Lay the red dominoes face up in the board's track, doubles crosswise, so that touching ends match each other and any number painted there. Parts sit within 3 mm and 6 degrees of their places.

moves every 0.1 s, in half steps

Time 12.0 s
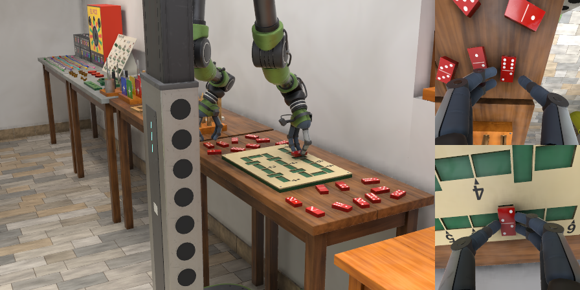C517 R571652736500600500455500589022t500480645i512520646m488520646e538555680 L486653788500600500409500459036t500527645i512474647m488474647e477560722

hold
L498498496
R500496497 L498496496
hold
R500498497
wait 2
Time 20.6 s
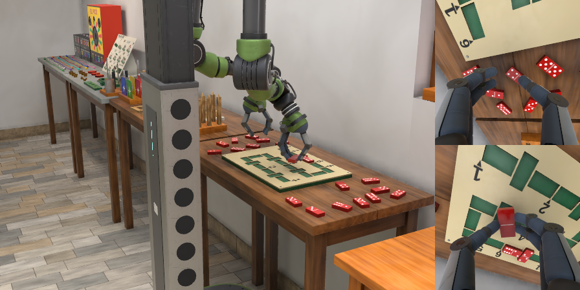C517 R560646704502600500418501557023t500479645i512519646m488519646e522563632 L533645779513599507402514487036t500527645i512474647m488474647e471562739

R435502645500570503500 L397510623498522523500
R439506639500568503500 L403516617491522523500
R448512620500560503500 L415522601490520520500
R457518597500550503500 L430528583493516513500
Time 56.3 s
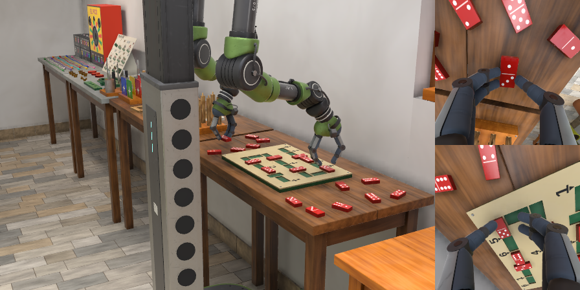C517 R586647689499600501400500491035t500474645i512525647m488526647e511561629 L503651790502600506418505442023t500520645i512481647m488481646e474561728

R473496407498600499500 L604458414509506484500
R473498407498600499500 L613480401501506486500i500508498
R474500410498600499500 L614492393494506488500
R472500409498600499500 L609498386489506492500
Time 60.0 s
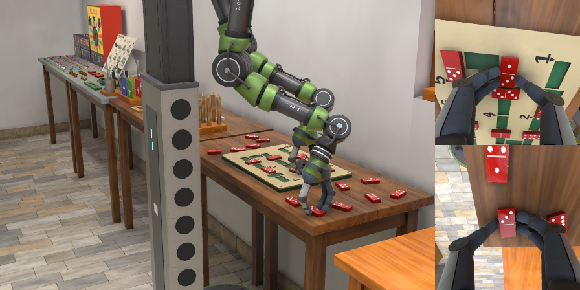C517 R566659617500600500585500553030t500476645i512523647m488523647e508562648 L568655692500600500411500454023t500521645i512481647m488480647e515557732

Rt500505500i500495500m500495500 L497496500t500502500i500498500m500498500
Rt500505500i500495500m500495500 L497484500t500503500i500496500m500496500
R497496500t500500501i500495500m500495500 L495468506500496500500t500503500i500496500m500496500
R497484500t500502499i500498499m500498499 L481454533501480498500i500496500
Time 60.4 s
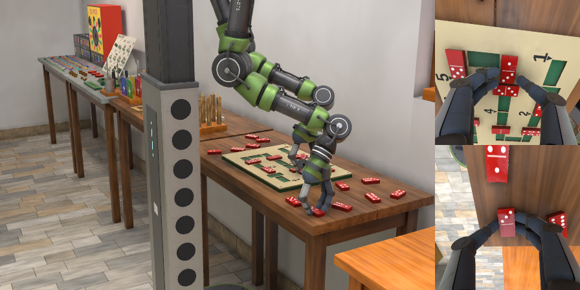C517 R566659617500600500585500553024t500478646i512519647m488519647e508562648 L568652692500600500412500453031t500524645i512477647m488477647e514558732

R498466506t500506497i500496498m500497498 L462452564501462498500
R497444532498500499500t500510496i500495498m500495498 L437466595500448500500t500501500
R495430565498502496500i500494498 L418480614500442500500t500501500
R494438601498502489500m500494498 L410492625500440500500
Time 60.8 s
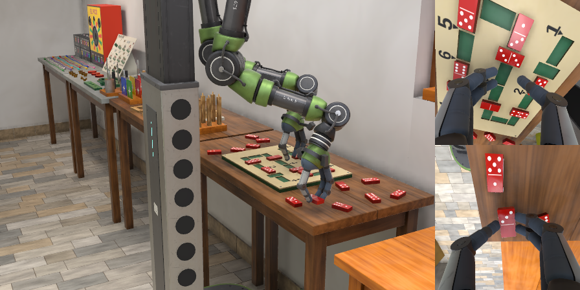C517 R566650624502600499585499552023t500480645i512520647m488520646e502561648 L558646708500600500430500429033t500525645i512475647m488475647e495563743

R493456626500502483500m500493498 L411498631500442500500
R490476641504502484500i500493498 L425500635500444500500
R488488644509502487500 L439500639502448501500
R485494644514502491500 L458500644503452500500
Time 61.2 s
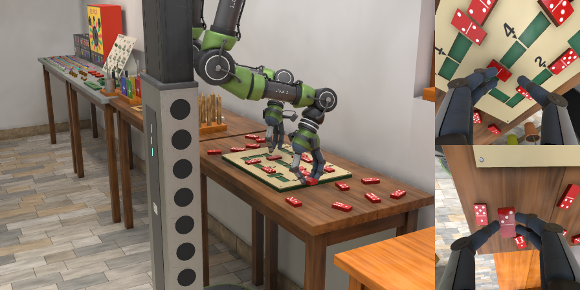C517 R564645647511599500585490551023t500480645i512520647m488519646e495558637 L545646731500600499456499410034t500526645i512475647m488475647e473563746

R482498645515502496500 L470500648503458500500
R478500647516502502500 L474500652504462498500
R475500647514502505500 L469500653502468497500
R471500649513502507500 L454498649504472495500
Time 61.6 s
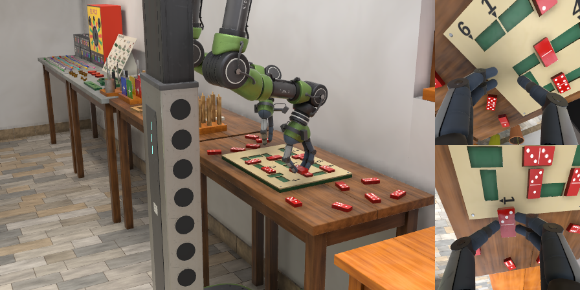C517 R561645669512599507586487550023t500480645i512519647m488519646e503559628 L541646754501600499475500403034t500526645i512475647m488475647e470562740

R470500648509502509500 L439498643506476495500
R465500647506502509500 L418498631508478496500
R464502646502502511500 L400500615508478496500
R462502648499504512500 L380502591508478499500
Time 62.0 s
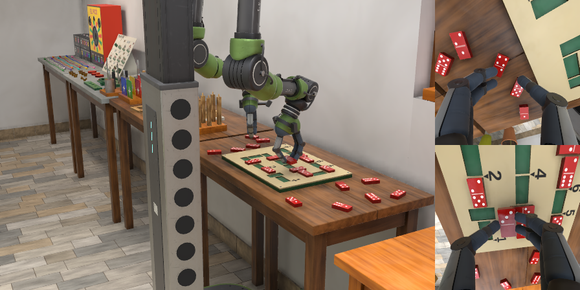C517 R555645697507599509587490549023t500480645i512519647m488519646e516562632 L526646779505600502491503400034t500526645i512475647m488475647e473562733

R462502648495504511500 L366504563507478500500
R461502647491504509500 L358506523506480505500
R459504646489502509500 L358508481504480505500
R459506643490504507500 L376512440498482506500
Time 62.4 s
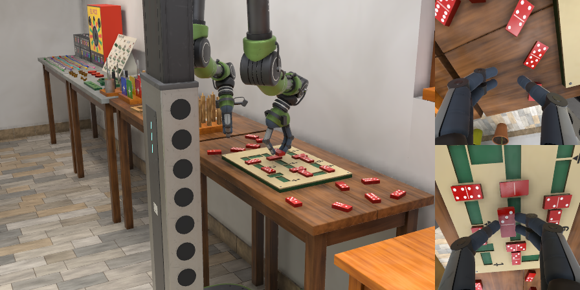C517 R548646722502600503588497547023t500480645i512519647m488519646e528563651 L503647782504600505504505400034t500526645i512475647m488475647e476560721

R461508637491504506500 L397516411495484506500
R465514613 L425518402493488507500
R473520589 L450518412494492505500
R481524553 L472520440495496504500
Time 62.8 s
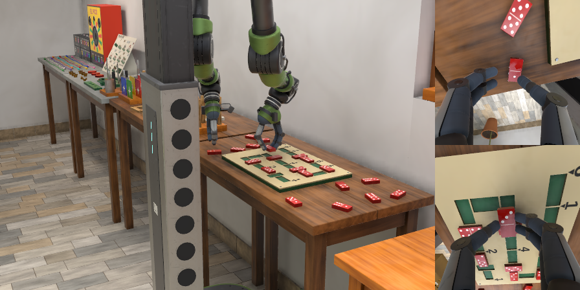C517 R542649741500600499589500546023t500480645i512519647m488519646e534558673 L491650767501600502511502401034t500526645i512475647m488475647e481555708

R491522526 L486522465496498502500
R497516508 L494518484
hold
hold
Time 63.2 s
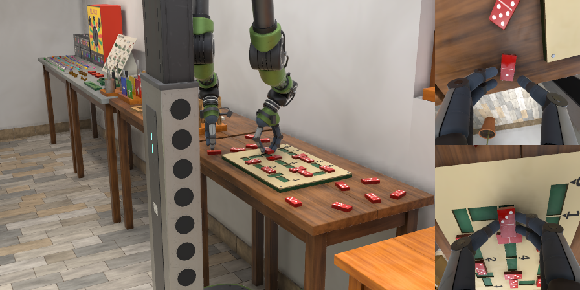C517 R542652743500600500589500546023t500480645i512519647m488519646e535556678 L490653764500600500511500401034t500526645i512475647m488475647e482555706

hold
L498498499
hold
R500504497 L498506499t500501500i500499499m500499499
R500510497500502500500 L498520499
R501516498 L498530499i500499500m500499500
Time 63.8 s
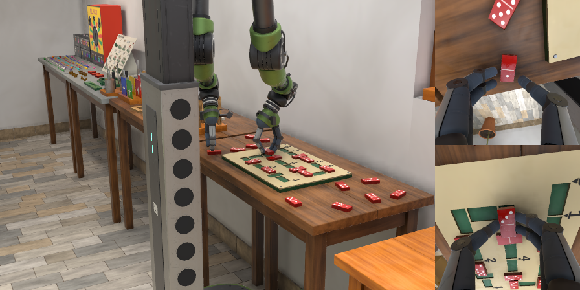C517 R542653743500600500589500545023t500480645i512519647m488519646e536556678 L489655764500600500511500401035t500526645i512474646m488475646e482555707

R500518500 L498532499
R498514499 L498524499
R498508499 L498514499
hold
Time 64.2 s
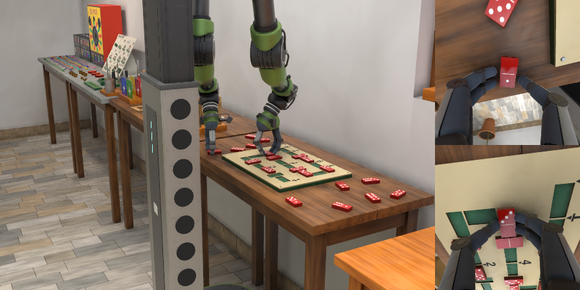C517 R542655743500600500589500545022t500480645i512519646m488519646e536555680 L489659764500600500511500401036t500527645i512474647m488474647e482556709

hold
hold
Rt500505499i500495499m500495499 Lt500496500i500505500m500504500
R500498497t500502500i500498500m500498500 Lt500495500m500505500
Rt500499500i500501500m500501500 Li500506500m500505500
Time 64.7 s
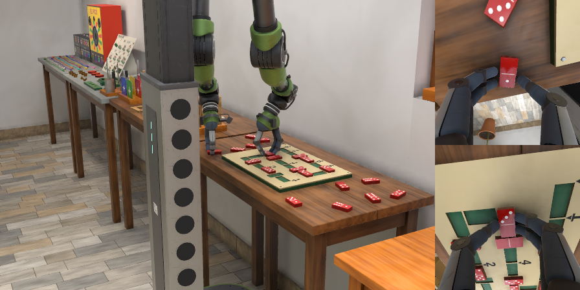C517 R542655743500600500589500545023t500479645i512519646m488519646e536555680 L489659764500600500511500401030t500524645i512477647m488477647e482556709

Rt500498500i500502500m500502500 Lt500495500i500506500m500505500
R498488499t500497500i500504500m500504500 Lt500495500i500506500m500505500
R501476496500502500500t500496500i500504500m500504500 L498496499t500501500i500502500m500505500
R510462480501516498500t500497500i500504500m500504500 L500484500t500498499i500503499m500502499
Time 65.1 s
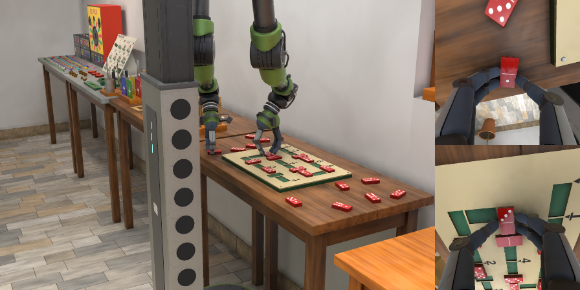C517 R542653743500600500589500545029t500476645i512523647m488523647e536556679 L489659764500600500511500401024t500522646i512480647m488480647e482556709

R522456456501534498500i500503500m500503500 L504468505t500494498i500505498m500504498
R534460429500556500500t500499500 L518454533500498500500t500489496i500506497m500505497
R545472407500572500500t500499500 L539448565500496500500t500490497i500506498m500505498
R552486394500580500500i500501500 L570452587500496500500i500507498m500506498
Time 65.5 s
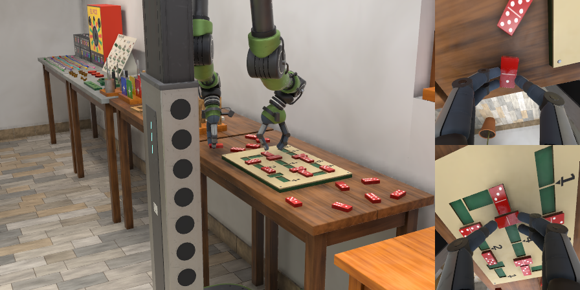C517 R547647733500600500598500519034t500474645i512525647m488525647e533561662 L492652769500600500512500401023t500520645i512481647m488481646e480556711

R554494391500582500500t500499500 L596462586500496500500
R552498390500582500500 L619472557498494499500
R552498390500582500500 L636482519498494499500
R551500389500580500500 L638490473500492497500
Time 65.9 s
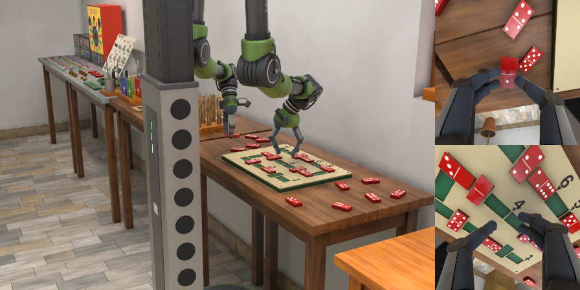C517 R557646715499600500596500470035t500473645i512526647m488526647e525563644 L511647781499600500515500401023t500520645i512481647m488481646e475560725

R550500386500578497500 L632494437500492497500
R549500385500576497500 L615498405500492497500
R547500383500574497500 L599498386500492497500
R546500385498574499500 L581500371500492497500
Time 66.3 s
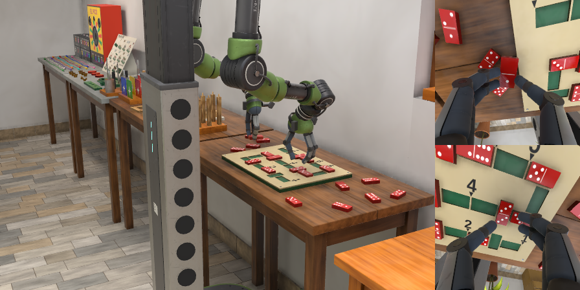C517 R566646695500600501572501431036t500473645i512526647m488526647e513562635 L532646768499600501519501402023t500520645i512481647m488481646e468561732

R543500386498572499500 L567500363500492497500
R541500384498572499500 L554500357498492499500
R541500384498572499500 L544500354497490498500
R538500382498572499500 L542500353497488498500
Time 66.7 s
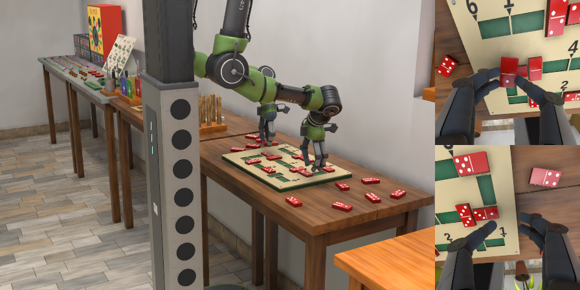C517 R573646676499600501537501407036t500473645i512526647m488526647e503561637 L543646744499600501524501403023t500520645i512481647m488481646e462560740

R537500381497572498500 L548500355498486496500
R535500380497572498500 L561500361500486497500
R532502380497572500500 L575500369498484499500
R531502379497574500500 L587500376497484498500
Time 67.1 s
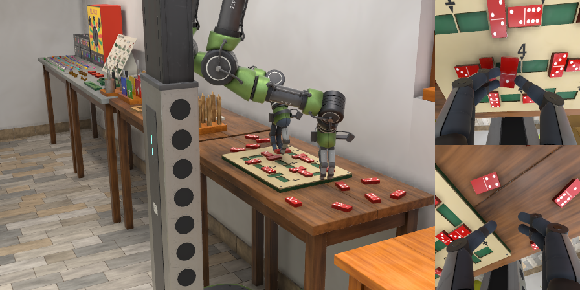C517 R580646655500600501494501400036t500473645i512526647m488526647e499560646 L553646720499600501532501405023t500520645i512481647m488481646e468562749

R529504378497576500500 L598500381497484498500
R527508381498576499500 L599500386498484499500
R523514386498572499500 L594502393498484499500
R517520404497562500500 L579510407498486499500
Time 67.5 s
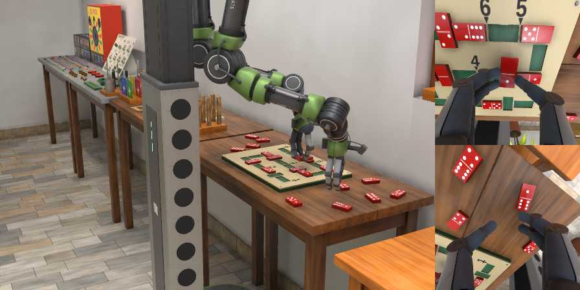C517 R584647635500600501451501413036t500473645i512526647m488526647e503560653 L570647700499600500540501409023t500520645i512481647m488481646e487563745

R513526423497548500500 L561518426500488497500
R507528453497530500500 L537524452500492497500
R502524477 L516526477
R497516493498506499500 L504518495498498499500
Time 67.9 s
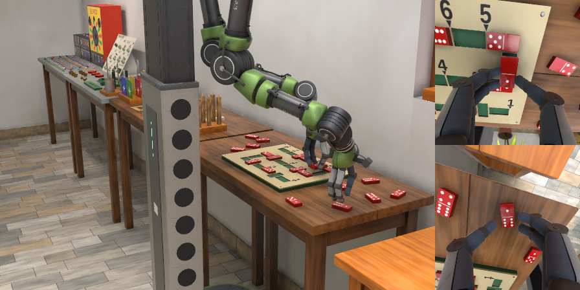C517 R587652625499600501433500425036t500473645i512526647m488526647e508561654 L578651690500600500546500411023t500520645i512481647m488481646e498562740

R497508500498502499500
hold
hold
R497498500
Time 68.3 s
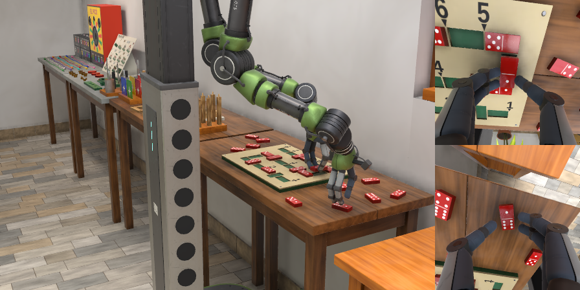C517 R586653625500600500433500426036t500473645i512526647m488526647e508561654 L579652690500600500546500411023t500520645i512481647m488481646e498562740

hold
R497506500 L497504500
R497518500 L497510500
R497528500 L499516502
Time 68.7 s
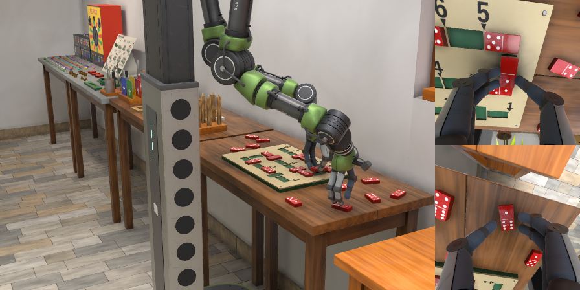C517 R586654625500600500433500426036t500473645i512526647m488526647e508561653 L578652690500600500546500411023t500520645i512481647m488481646e499562740

R498530499 L499518502
R500524500 L499514502
R500514500 L497508500
hold
